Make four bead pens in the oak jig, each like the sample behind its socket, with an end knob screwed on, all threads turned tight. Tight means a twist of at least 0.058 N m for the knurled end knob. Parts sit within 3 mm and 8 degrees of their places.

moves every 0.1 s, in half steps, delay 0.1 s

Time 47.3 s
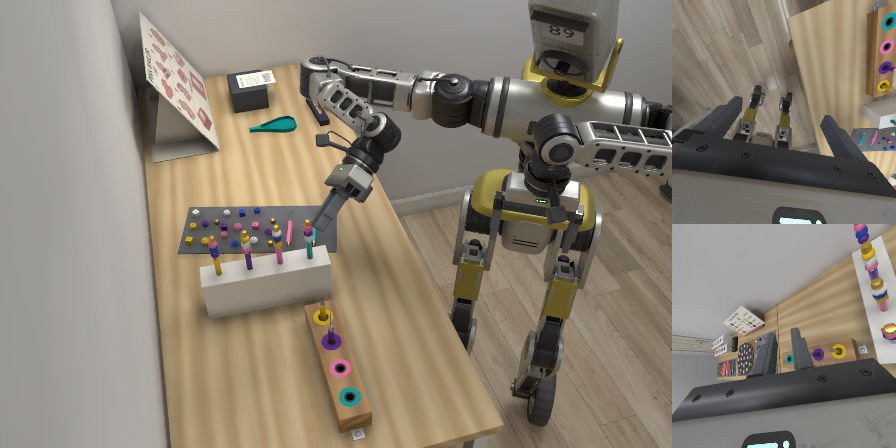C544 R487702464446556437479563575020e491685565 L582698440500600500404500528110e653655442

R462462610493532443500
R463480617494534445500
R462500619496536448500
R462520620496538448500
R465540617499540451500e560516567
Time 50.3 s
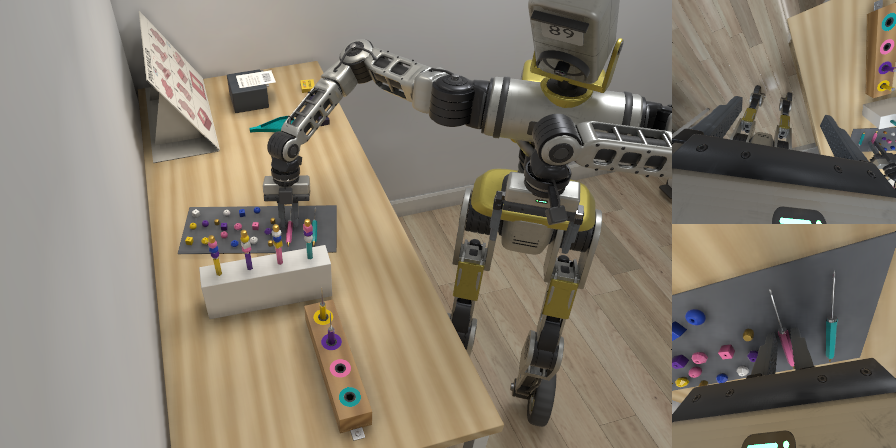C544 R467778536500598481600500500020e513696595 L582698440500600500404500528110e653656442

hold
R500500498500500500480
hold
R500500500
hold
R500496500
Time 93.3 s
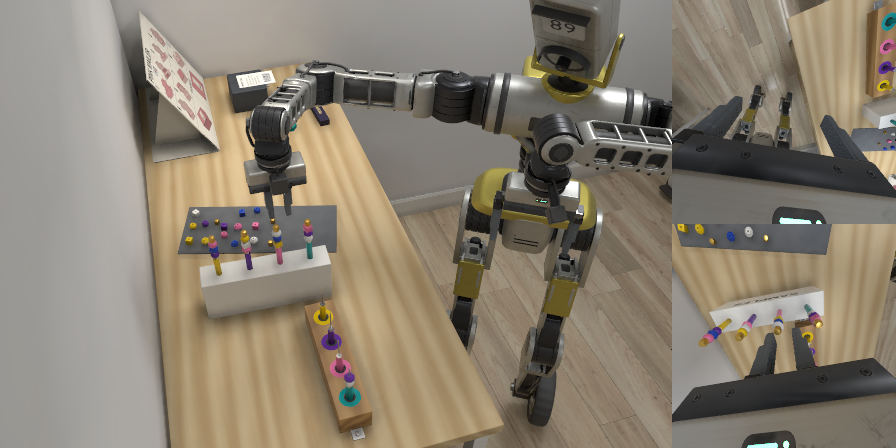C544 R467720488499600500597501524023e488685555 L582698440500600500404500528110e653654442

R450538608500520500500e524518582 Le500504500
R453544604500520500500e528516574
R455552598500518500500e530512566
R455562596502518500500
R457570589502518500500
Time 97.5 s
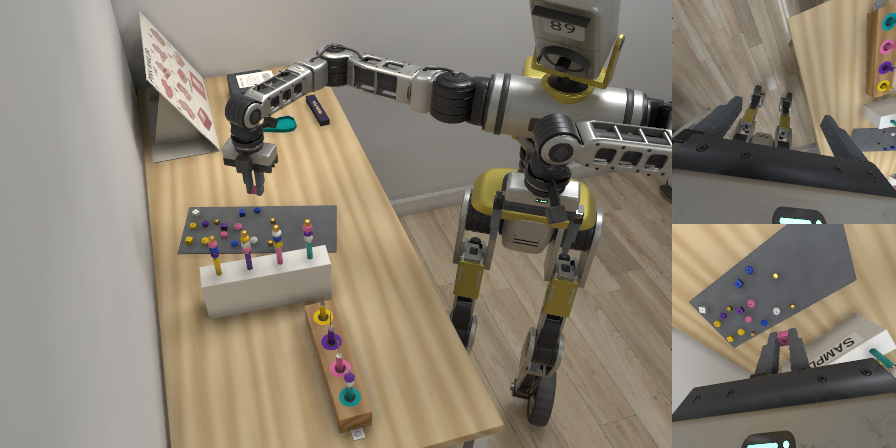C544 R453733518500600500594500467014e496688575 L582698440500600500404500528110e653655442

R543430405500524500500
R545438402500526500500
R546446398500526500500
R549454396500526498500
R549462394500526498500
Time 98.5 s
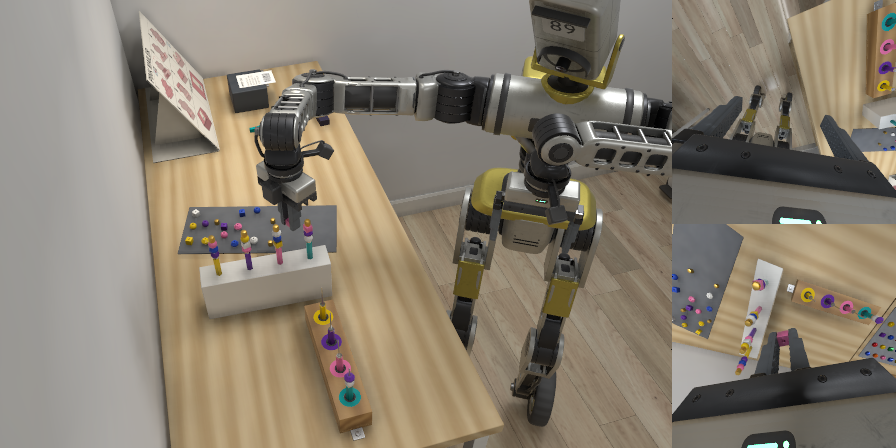C544 R478711464500600501569501428014e486681534 L582698440500600500404500528110e653655442

R551500387498524501500
R551506387498524500500
R551514389500524500500
R550524390500522502500
R550532392498522501500
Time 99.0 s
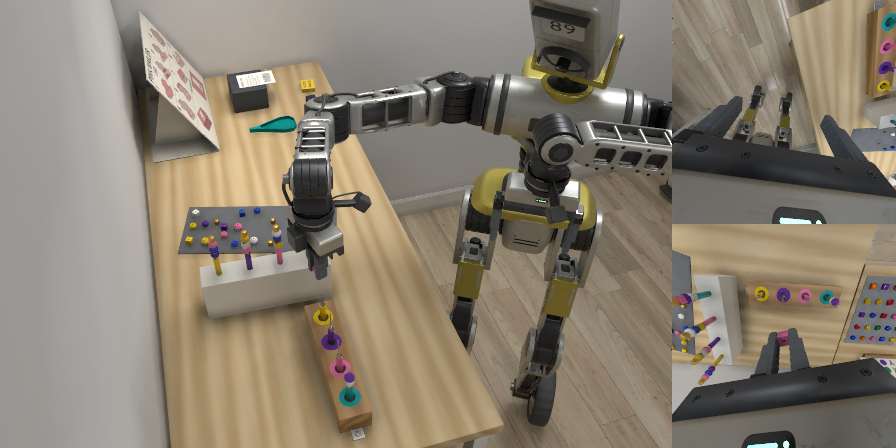C544 R493713431500600501549501413014e497677500 L582698440500600500404500528110e653655442

R546546398498520500500
R543562405498518500500
R534574424500516502500
R522576452500512502500
R508566475498508501500
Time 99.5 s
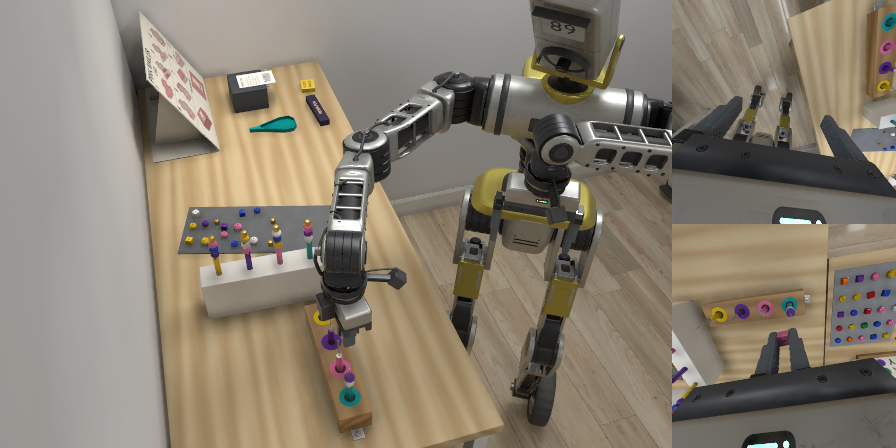C544 R504728409500600501535501406014e513681481 L582698440500600500404500528110e653655442

R500548490e505516497
R499528498
R500510500500500500500
hold
hold
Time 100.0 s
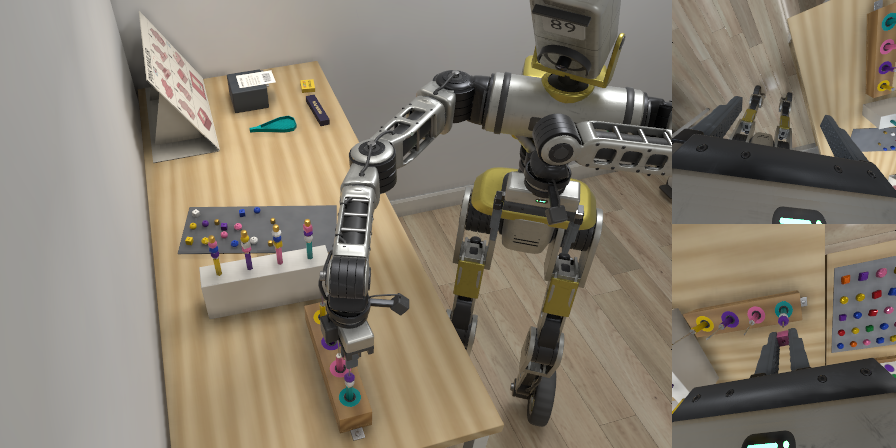C544 R504737407500600500533500405014e516685478 L582698440500600500404500528110e653654441

hold
R500514502
R499528504
R497532503
R498524500
R500518500
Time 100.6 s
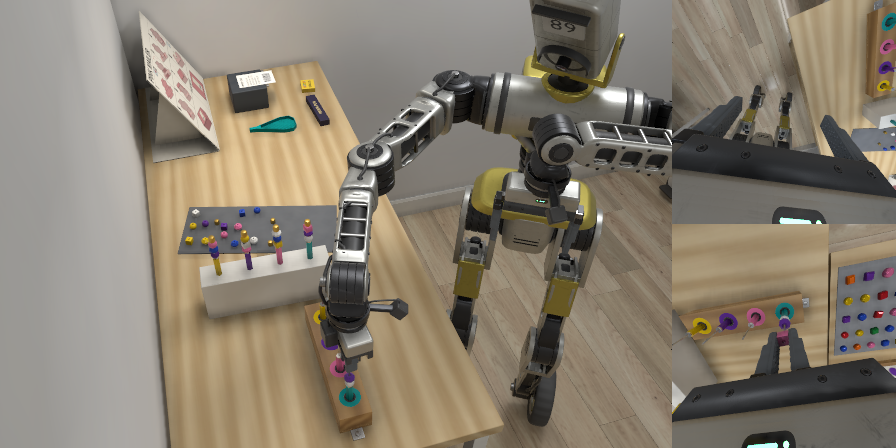C544 R504742408500600500533500406014e515688479 L582698440500600500404500528110e653654441

R502514500
R500520500
R500526498
R500522498
R500512500
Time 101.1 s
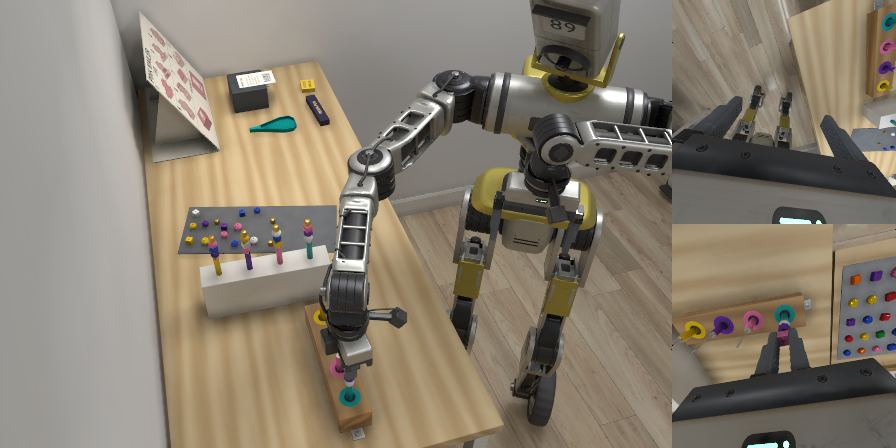C544 R504748408500600500533500406014e516691479 L582698440500600500404500528110e653654441

R500504500
hold
hold
R500500500500500500510
R500500500500500500506
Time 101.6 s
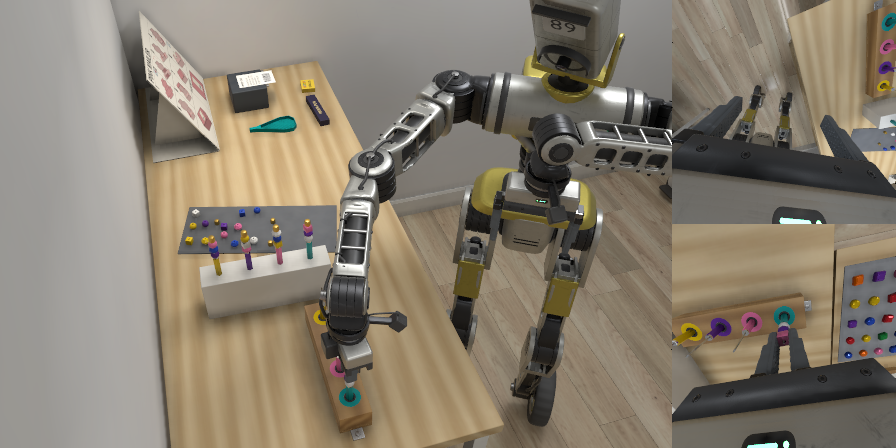C544 R504749407500600500533500406022e516691479 L582698440500600500404500528110e653654441

hold
hold
R500496500
R500478500
R500454502
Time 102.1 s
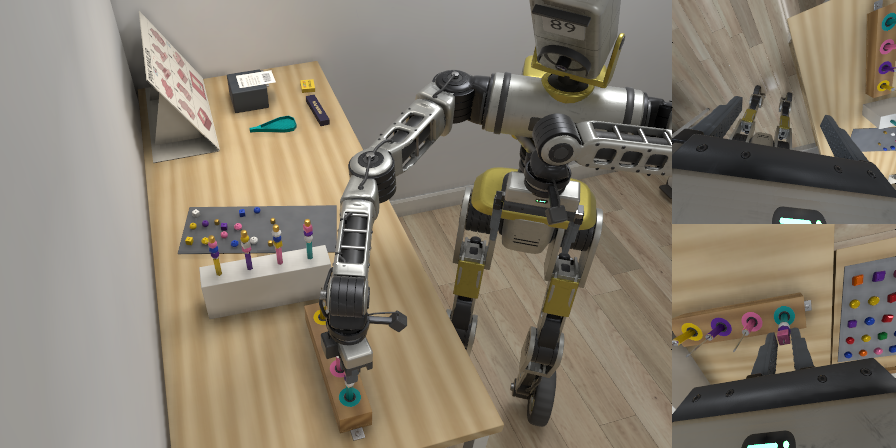C544 R504748408500600500533500406020e516691479 L582698440500600500404500528110e653654441

R499428506500490500500
R494410515500476500500
R484398535500464500500e464452533
R474398558500456500500e447452553
R465412580500450498500e436464571
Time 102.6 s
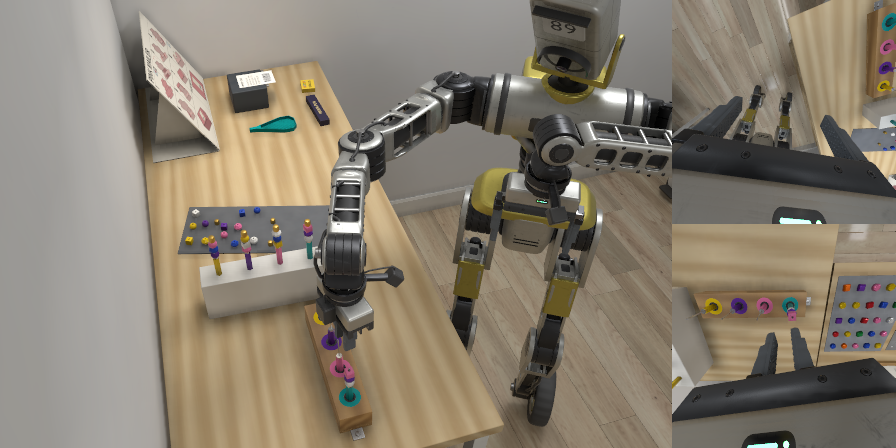C544 R502725413499600500551500414020e511682483 L582698440500600500404500527110e653655442

R459428595502446499500e435476584
R455446605502442500500e438488592
R454458610500438500500e442496599
R451472616500434498500e450504601
R448486617502432499500e460512604
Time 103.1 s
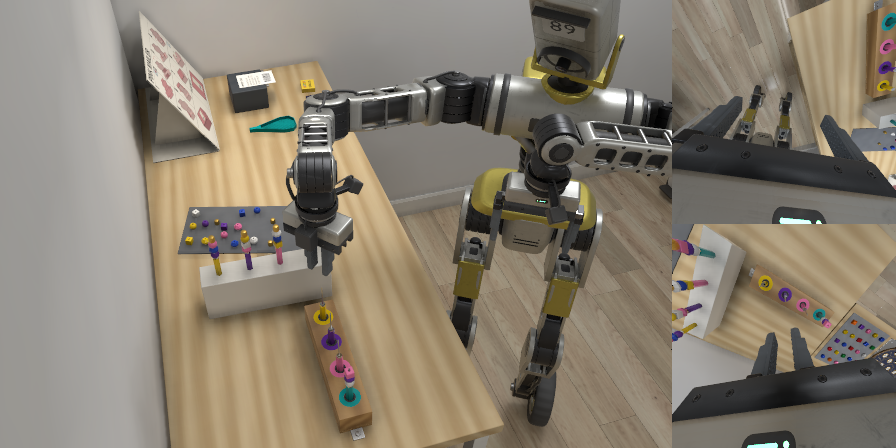C544 R490709440499600499588500453020e494676506 L582698440500600500404500528110e653655442

R451496616502432500500e468518610
R451504616500432500500e477520610
R451514616500432498500e486520606
R451524614502432499500
R452534610502430500500
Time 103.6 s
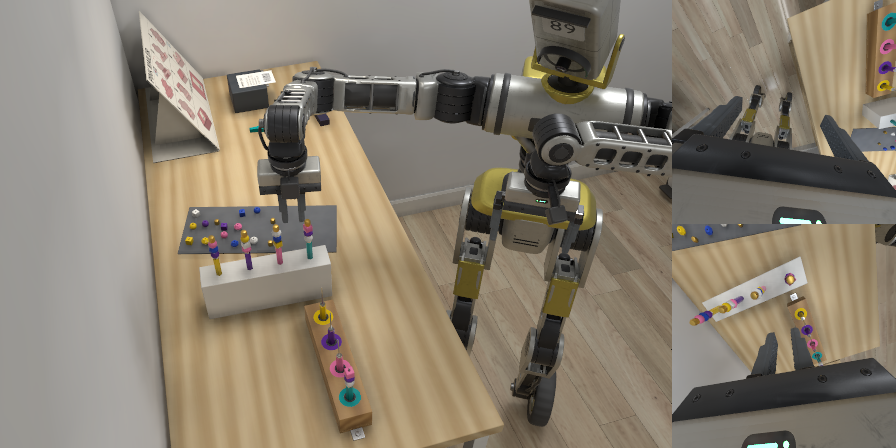C544 R475710475500600500598500521020e486682541 L582698440500600500404500528110e653655442

R453542606500430500500
R455552605500432500500
R456562601500432500500
R460574593500434500500
R464584586500436500500e530516573 Le500500500
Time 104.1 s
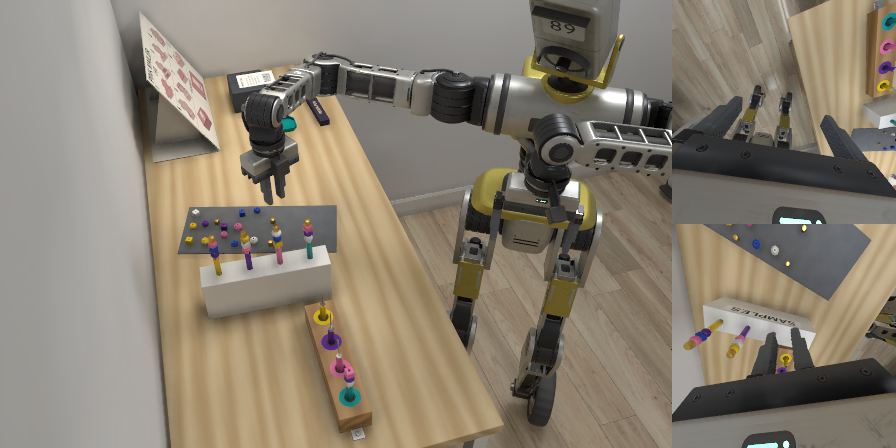C544 R463726502500600499566500575020e492687567 L582698440500600500404500528110e653655442

R468596575500440500500
R473604564500442500500
R478614550500446502500
R484616535500452502500
R491604522500462502500e500506498
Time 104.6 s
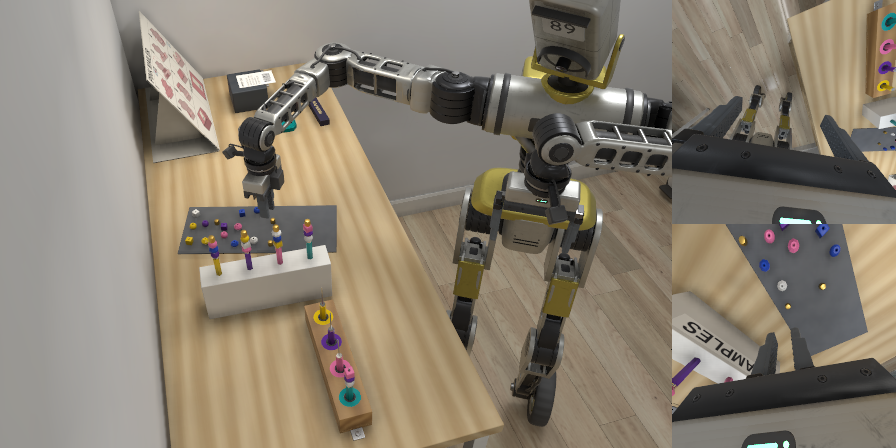C544 R457752518500600500525500597020e497688577 L582698440500600500404500528110e653655442

R495584511500472500500
R498560501500484500500
R500538500
R500518500
hold
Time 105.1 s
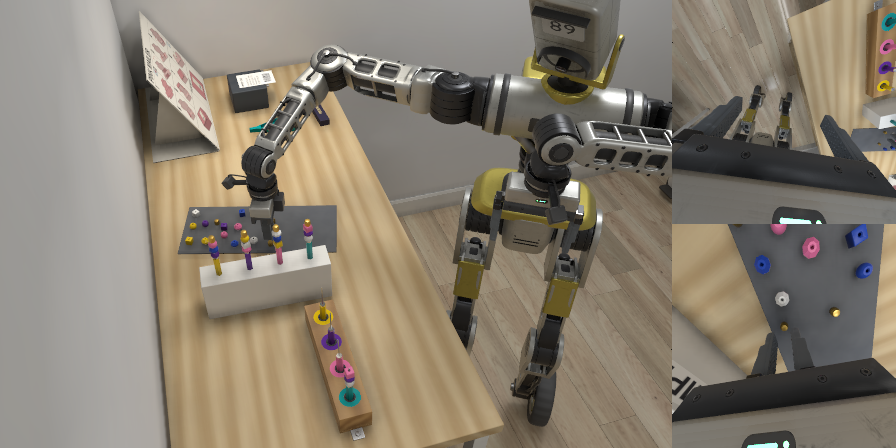C544 R456770520500600500507500600020e496689575 L582698440500600500404500528110e653655442

hold
hold
R500514498
R502528499
R502534500
R500530500
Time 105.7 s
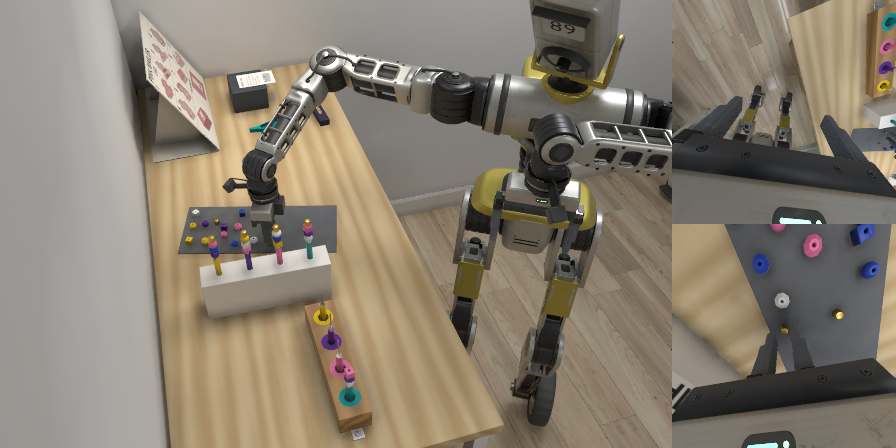C544 R456773520500600500507500600020e495689573 L582698440500600500404500528110e653655442

R500524500
R500516500
hold
hold
hold
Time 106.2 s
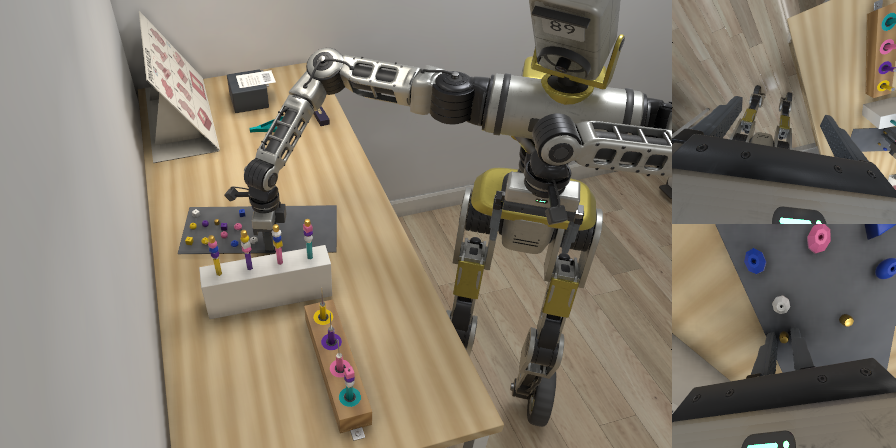C544 R456779520500600500507500600020e494689571 L582698440500600500404500528110e653655442

R500500500500500502488
hold
hold
hold
R500490500500500498496
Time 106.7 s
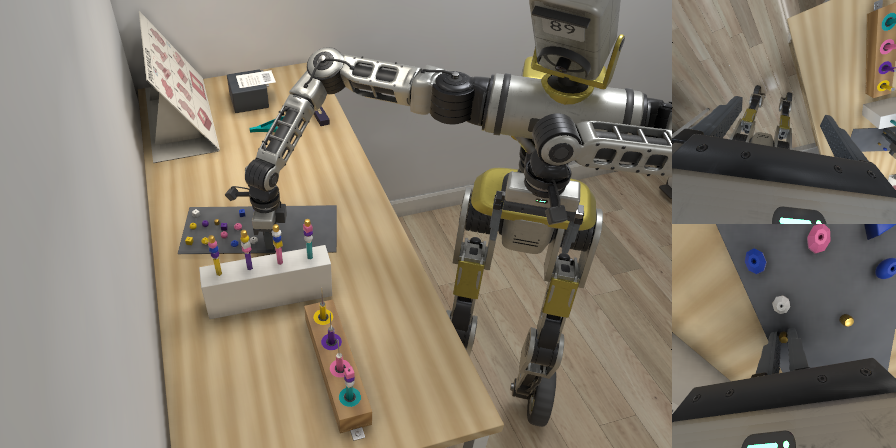C544 R456779520499600500507500600012e494689571 L582698440500600500404500528110e653655442

R500470500
R500444498500496500500
R501420496500492500500e516504528
R504402491500488500500
R508390483500484500500
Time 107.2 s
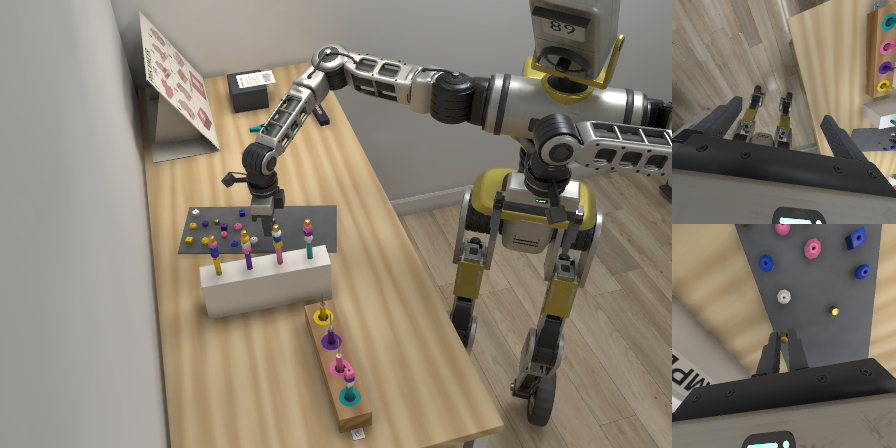C544 R456764519500600500503500600012e496689576 L582698440500600500404500527110e653655442

R513386472500480500500
R517388461500478498500
R520392449500478498500
R524398440500476500500e478502454
R530406431500474500500
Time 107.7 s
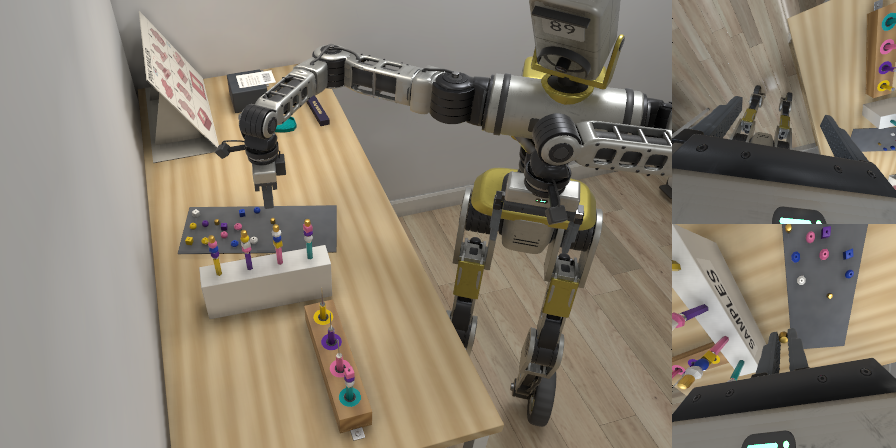C544 R461732508500600499482501598012e494688572 L582698440500600500404500528110e653655442

R535412422500474500500
R536422414502474499500
R538432408502472499500
R541442403500472500500
R544450399498472500500
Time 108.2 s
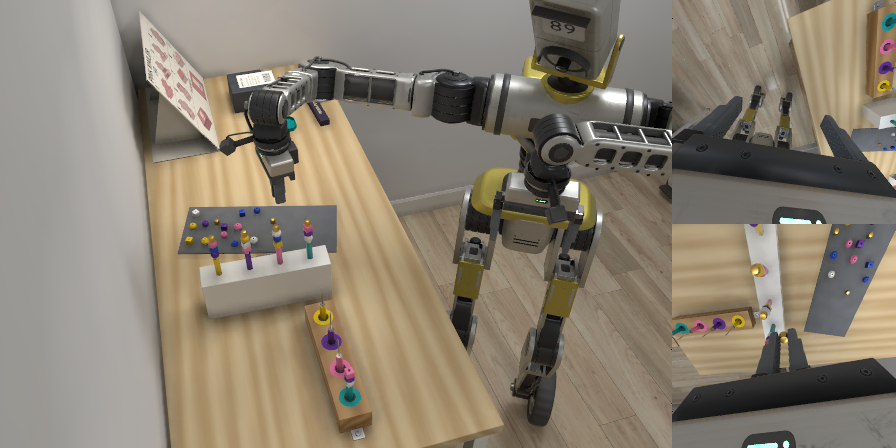C544 R470713487500600500460500592012e488685555 L582698440500600500404500528110e653655442

R545458395498472500500
R546468392500472500500
R546476392500472500500e512472396
R548486390500474500500e521468400
R548496390498474501500e528468406
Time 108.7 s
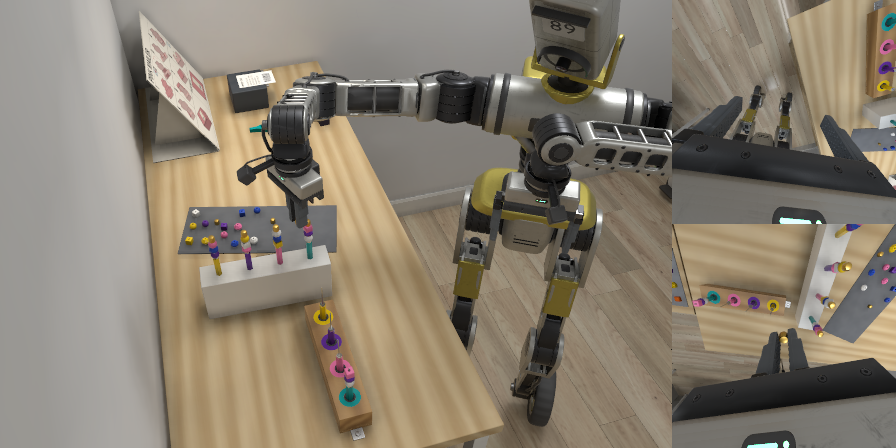C544 R484703455501600501436500577012e489677521 L582698440500600500404500528110e653655442

R548504390498474501500e536472408
R546514390498474500500
R546526392498474500500
R542542397498476501500
R542556401498478501500
